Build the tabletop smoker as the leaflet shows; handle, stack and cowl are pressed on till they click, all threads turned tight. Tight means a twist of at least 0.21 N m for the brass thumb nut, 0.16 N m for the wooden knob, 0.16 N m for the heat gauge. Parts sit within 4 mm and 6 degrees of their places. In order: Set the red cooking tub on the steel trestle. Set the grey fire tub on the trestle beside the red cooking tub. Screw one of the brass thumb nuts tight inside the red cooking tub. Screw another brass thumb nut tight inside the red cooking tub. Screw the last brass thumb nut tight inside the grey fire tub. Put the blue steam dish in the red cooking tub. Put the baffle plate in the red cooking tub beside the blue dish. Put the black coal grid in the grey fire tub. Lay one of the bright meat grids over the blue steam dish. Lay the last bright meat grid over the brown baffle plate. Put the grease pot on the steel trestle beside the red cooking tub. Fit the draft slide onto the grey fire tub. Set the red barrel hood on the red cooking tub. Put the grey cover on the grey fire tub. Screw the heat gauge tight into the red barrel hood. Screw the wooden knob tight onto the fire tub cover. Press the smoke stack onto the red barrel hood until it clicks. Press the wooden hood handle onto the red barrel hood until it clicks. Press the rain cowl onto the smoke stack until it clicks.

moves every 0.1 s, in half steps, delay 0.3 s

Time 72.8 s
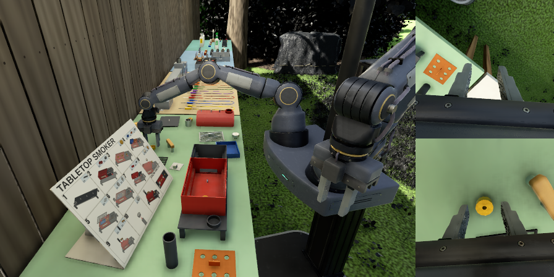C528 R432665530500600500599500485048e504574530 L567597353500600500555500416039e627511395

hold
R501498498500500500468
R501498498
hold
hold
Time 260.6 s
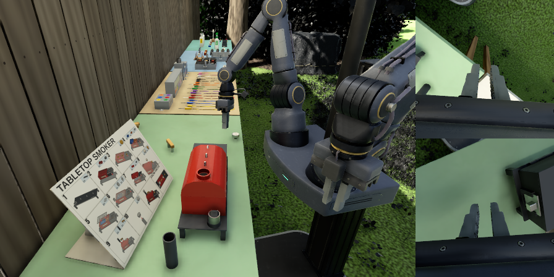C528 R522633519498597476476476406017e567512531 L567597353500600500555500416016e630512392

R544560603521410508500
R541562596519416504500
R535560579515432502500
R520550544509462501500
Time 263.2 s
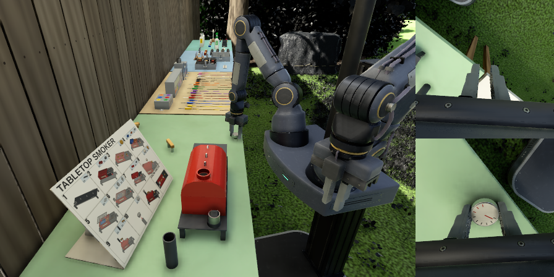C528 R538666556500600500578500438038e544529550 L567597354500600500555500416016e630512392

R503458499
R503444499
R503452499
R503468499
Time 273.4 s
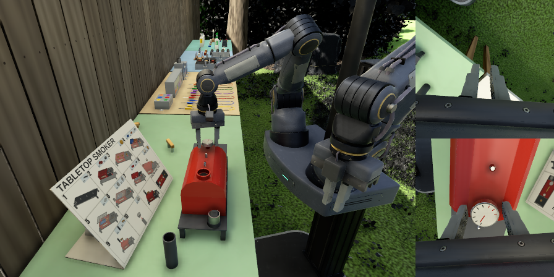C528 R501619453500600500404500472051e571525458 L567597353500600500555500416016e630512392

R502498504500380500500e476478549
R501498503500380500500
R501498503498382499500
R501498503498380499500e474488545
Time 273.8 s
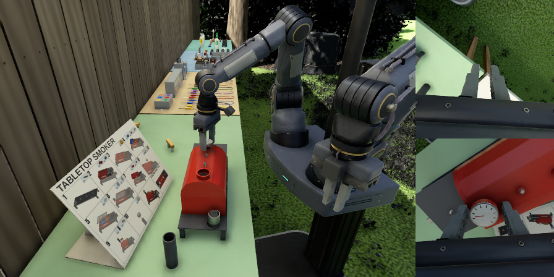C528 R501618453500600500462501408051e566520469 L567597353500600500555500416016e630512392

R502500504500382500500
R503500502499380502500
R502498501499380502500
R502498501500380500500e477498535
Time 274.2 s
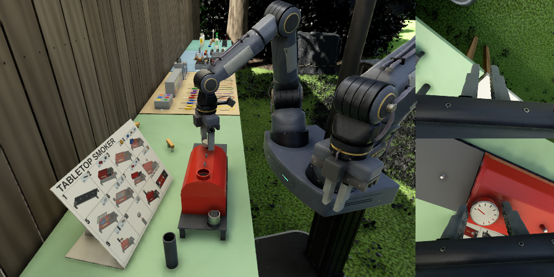C528 R501618453500600500558500419051e559516481 L567597353500600500555500416016e630512392

R502498501500384500500
R502498504500382500500
R502500504500382500500
R502500504500382500500e479502527
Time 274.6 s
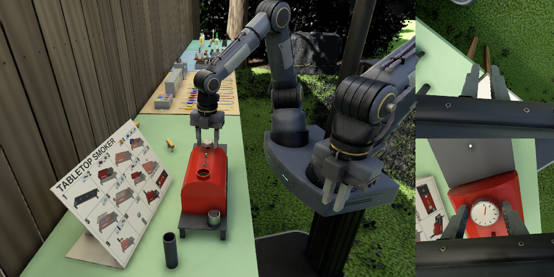C528 R501618453500600500599500485051e555515488 L567597353500600500555500416016e630512392

R502498501500382500500
R502498501500380500500
R501498503500380500500
R502498504500382500500e484506523
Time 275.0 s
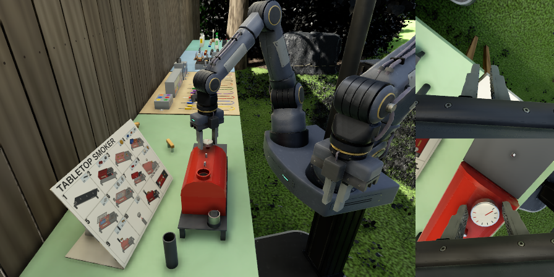C528 R501618453500600500574500567051e550516495 L567597353500600500555500416016e630512392

R503500502498378499500
R504500500498388499500
R501498503500430500500
hold
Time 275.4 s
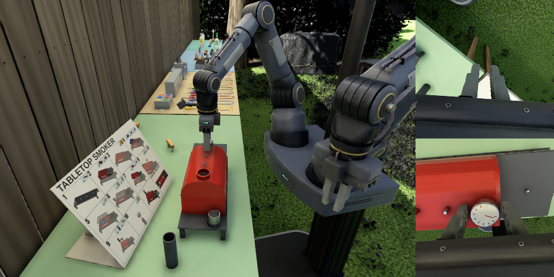C528 R501618453500600501494499600051e546517501 L567597353500600500555500416016e630512392

hold
R502500501
R502500501499500502484
hold
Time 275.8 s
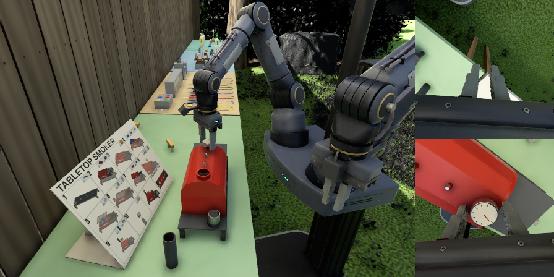C528 R501618453500600501443500582051e543518504 L567597353500600500555500416016e630512392

hold
hold
hold
hold
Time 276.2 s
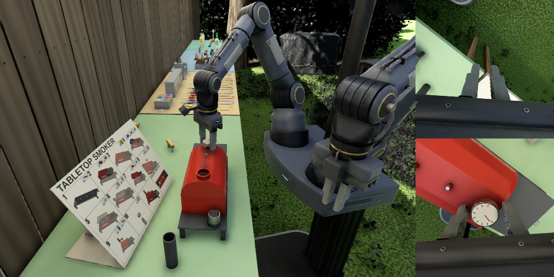C528 R501618453500600500443500582044e543518504 L567597353500600500555500416016e630512392

R502498501500508500496
R502498501500550500500
R502498501500594500500e516492477
R502498501500616500500
R502498501500618500500
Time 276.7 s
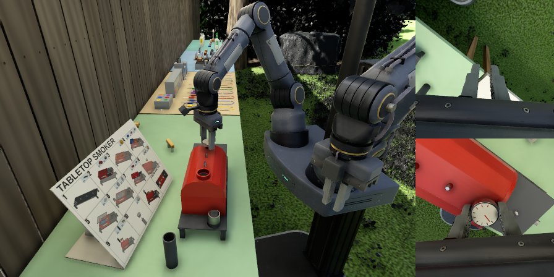C528 R501618453500600500445500584038e543518504 L567597353500600500555500416016e630512392

R502498501500618500500e521494473
R502498501500618500500
R502498501500620500500
R502498501500620500500e524496468
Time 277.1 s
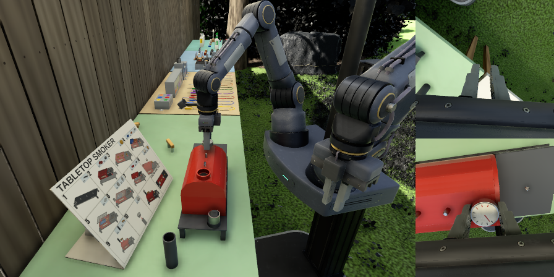C528 R501618453500600500522500598038e547516499 L567597353500600500555500416016e630512392

R502498501500620500500
R502500501500620500500
R502500501500620500500e526500464
R502500501500620500500
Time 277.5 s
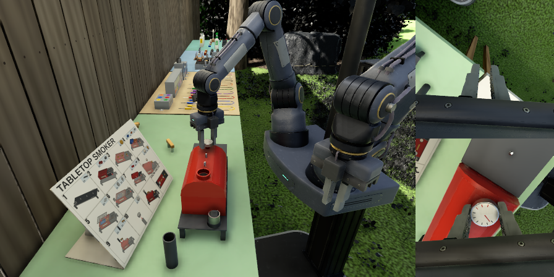C528 R501618453500600500590500544038e552515493 L567597353500600500555500416016e630512392

R502500501500618500500
R502500501500618500500e528506456
R502500501500620500500
R502500501500620500500
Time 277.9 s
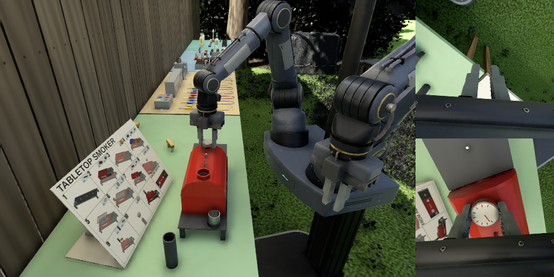C528 R501619453500600500590500457038e557515485 L567597353500600500555500416016e630512392

R502500501500620500500
R502500501500620500500e529518447
R502500501500620500500
R502500501500620500500
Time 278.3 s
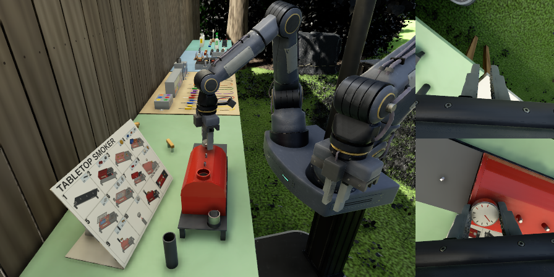C528 R501619453500600500512500401038e564518474 L567597353500600500555500416016e630512392

R502500501500620500500
R503500502500620500500e525532445
R503500502500620500500
R502500501500620500500
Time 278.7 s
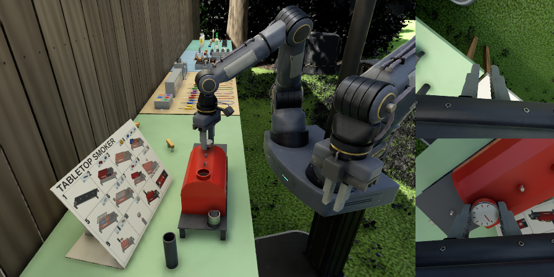C528 R501619453500600500438500421038e568521465 L567597353500600500555500416016e630512392

R502500501500618500500
R502500501500620500500e515544451
R502500501500618500500
R502500501501620498500
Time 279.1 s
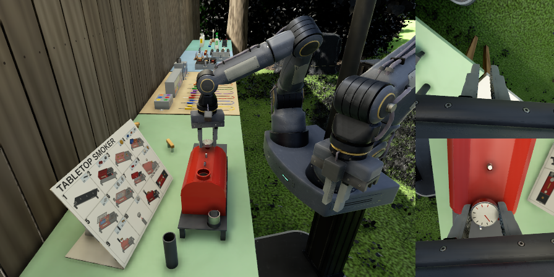C528 R501619453500600500400500499038e573528454 L567597353500600500555500416016e630512392

R502500501500622500500e507546460
R502500501500612500500
R503500502500572500500
hold
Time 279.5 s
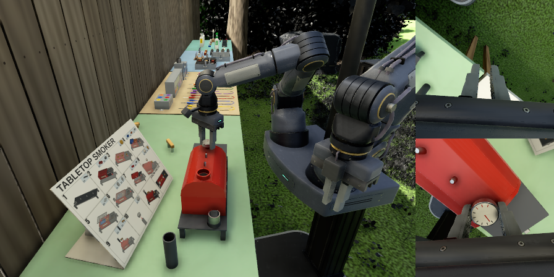C528 R501619453500600500436500577038e576537445 L567597353500600500555500416016e630512392

hold
hold
R502500501498500499513
hold
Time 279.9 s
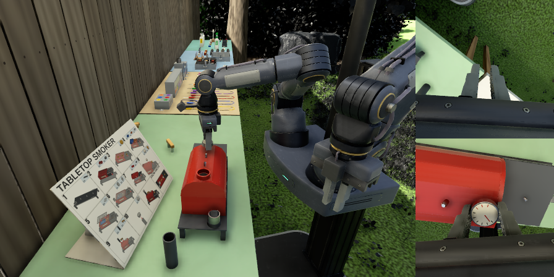C528 R501619453500600500486500599038e577543440 L567597353500600500555500416016e630512392

hold
R502500501500498500500
hold
hold
R502498504500472500500
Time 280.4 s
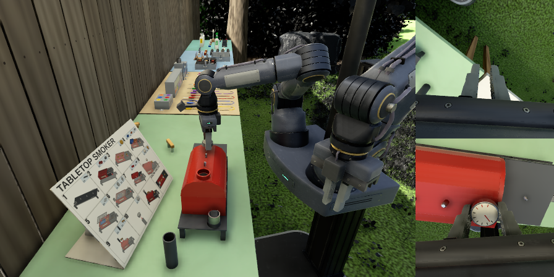C528 R501619453500600500486500599041e576543440 L567597353500600500555500416016e630512392

R502498504500426500500e496476519
R502500504500392500500
R502500504500382500500
R501498503500382500500e488458540
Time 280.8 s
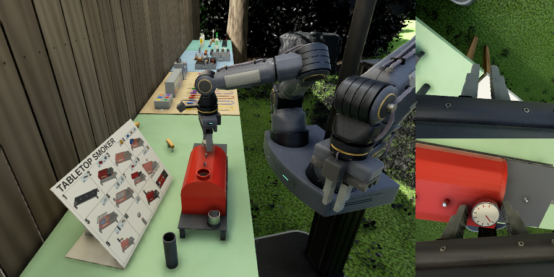C528 R501619453500600500478500597051e577542441 L567597353500600500555500417016e630512392

R501498503500382500500
R501498503500382500500
R502498504498382499500e484464544
R502498504498382499500
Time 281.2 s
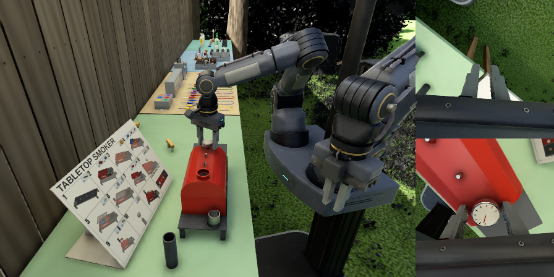C528 R501619453500600500412500548051e575533449 L567597353500600500555500416016e630512392

R501500503500378500500
R501498503500380500500
R501498503500382500500
R503498502500382500500e479478548
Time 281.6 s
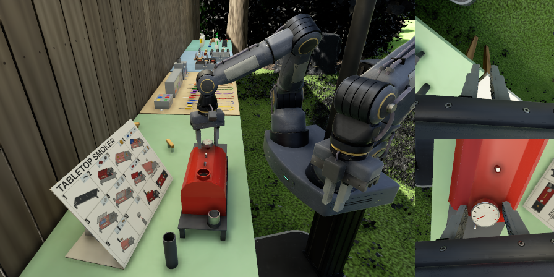C528 R501619453500600500408500462051e571525458 L567597353500600500555500416016e630512392

R503498502500378500500
R501498503500380500500
R501498503498382499500e475488543
R501500503498382499500
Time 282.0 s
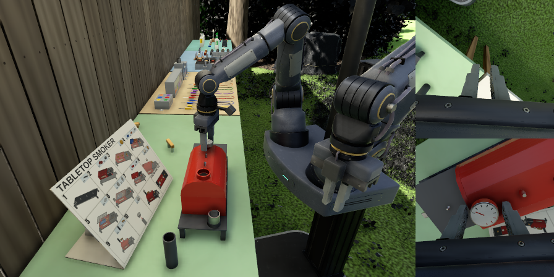C528 R501619453500600501484501401051e564518473 L567597353500600500555500416016e630512392

R502500501500380500500
R502498504499380502500
R502498504500380500500
R502498504500380500500e478498533
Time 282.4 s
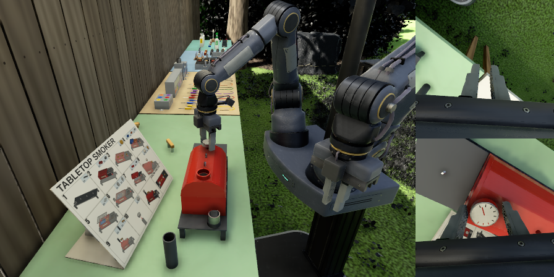C528 R501619453500600500567500426051e558516482 L567597353500600500555500416016e630512392

R502498501500382500500
R502500501500380500500
R502500501500382500500
R502498504500382500500e481502528
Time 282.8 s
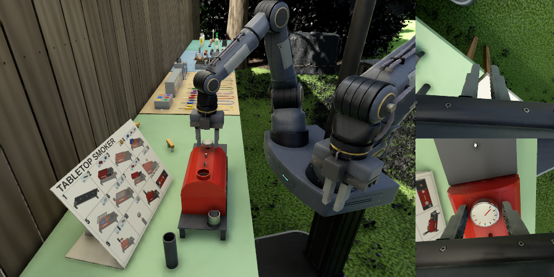C528 R501619453500600500600500494051e555515489 L567597353500600500555500416016e630512392

R502498504498378499500
R502498501498380499500
R502500501500382500500
R502500501499382502500e484506523
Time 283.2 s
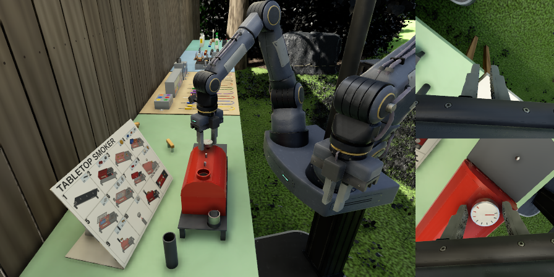C528 R501619453500600501566500575051e550516496 L567597353500600500555500416016e630512392

R503498502500380500500
R503498502500408500500
R501500503500454500500
hold
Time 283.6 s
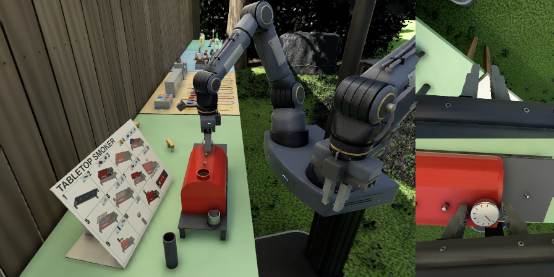C528 R501619453500600500482500598051e545517502 L567597353500600500555500416016e630512392

R502498501
hold
R502498501498500499484
hold
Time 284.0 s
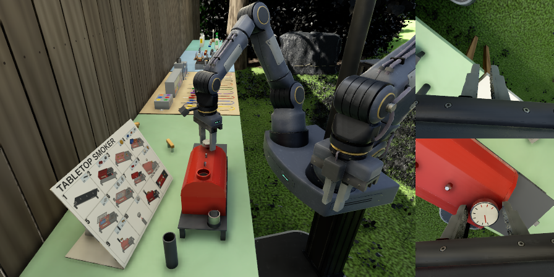C528 R501619453500600501443500582051e543518504 L567597353500600500555500416016e630512392

hold
hold
hold
hold
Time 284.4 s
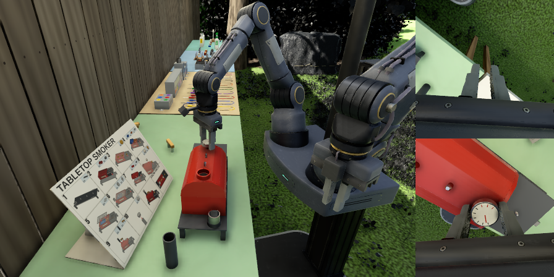C528 R501619453501600500443500582039e543518504 L567597353500600500555500416016e630512392

R502500501500528500495
R502500501500576500500
R502500501500608500500e522492474
R502500501502616501500
R502500501502620501500
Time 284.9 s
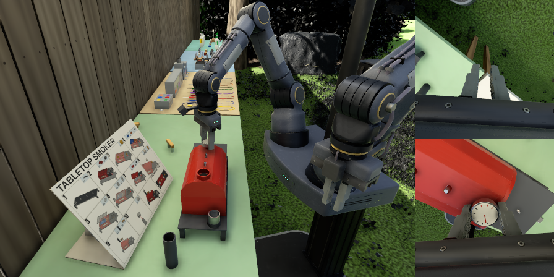C528 R501619453501600500467500594038e544518503 L567597353500600500555500416016e630512392

R502500501500618500500
R502500501500622500500
R502500501500620500500e523494465
R502500501500622500500
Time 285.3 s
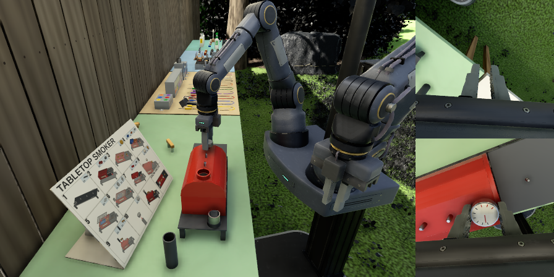C528 R501619453500600500542500591038e548516499 L567597353500600500555500416016e630512392

R502500501500620500500
R502500501500618500500
R502500501500620500500e526502460
R502500501500620500500
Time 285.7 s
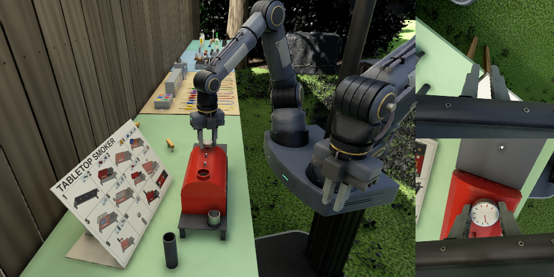C528 R501619453500600500597500523038e552515492 L567597353500600500555500416016e630512392

R502500501500618500500
R502500501500620500500e526508455
R503500502500620500500
R503500502500618500500
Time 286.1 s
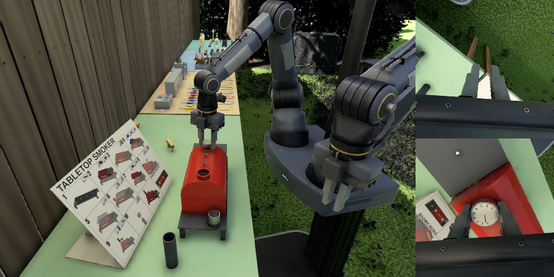C528 R501619453500600500579500439038e558515484 L567597353500600500555500416016e630512392

R502500501498618499500e525516450
R502500501498620499500
R502500501500622500500
R502500501500618500500
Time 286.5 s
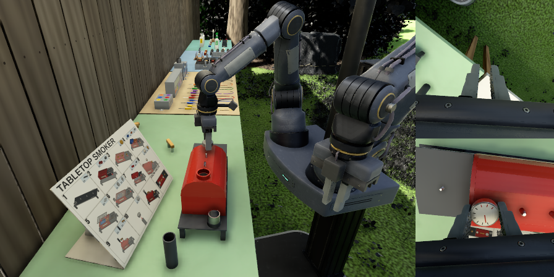C528 R501619453500600500502500400038e563517475 L567597353500600500555500416016e630512392

R502500501500620500500e524532447
R502500501500620500500
R502500501500620500500
R502500501500622500500e520540447
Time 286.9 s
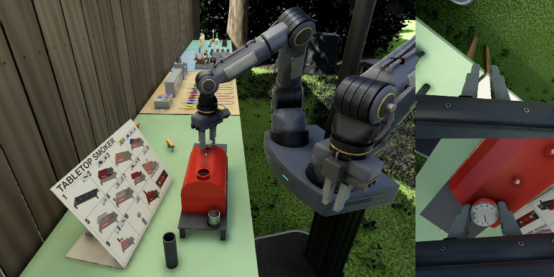C528 R501619453500600500423500436038e569522464 L567597353500600500555500416016e630512392

R502500501500622500500
R501500503500620500500
R501500503500624500500
R501502503500622500500e511548458
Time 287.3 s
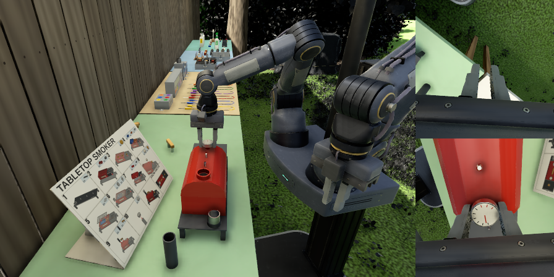C528 R501619453500600500402500520039e573530453 L567597353500600500555500416016e630512392

R502502504500624500500
R502502504500598500500
R503502502500550500500
hold
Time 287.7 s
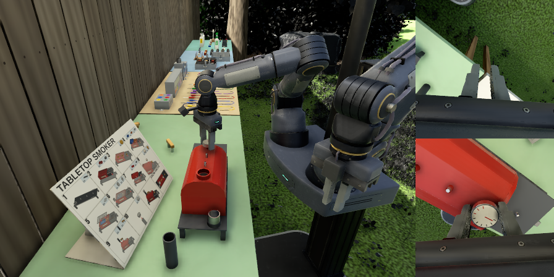C528 R501619453500600500454500589039e576538444 L567597353500600500555500416016e630512392

hold
R506500501499524497500
R506500501499544497500e501520487
R504500500500534500500
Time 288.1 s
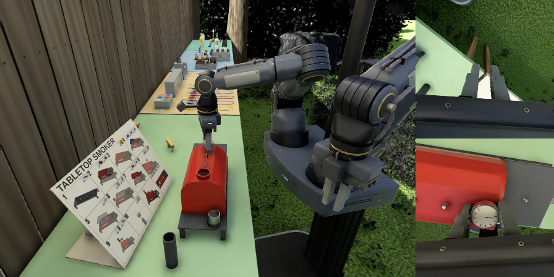C528 R501619453499600500485500599038e577543440 L567597353500600500555500416016e630512392

R504500500500514500500
hold
hold
R504500500498502499512
